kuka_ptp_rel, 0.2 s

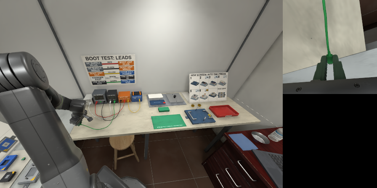R joints 25 37 95 30 34 -67, 515 -201 58, 38 13 -91, -33 94 0, 12. Torso joints 460. Base. Camera -122 -75 667, 42 -68 -60, -85 -53 0

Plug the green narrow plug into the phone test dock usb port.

PTP_REL {A1 2.93, A2 -3.22, A3 -0.94, A4 -3.57, A5 2.85, A6 6.63}
GRIP(0.0)
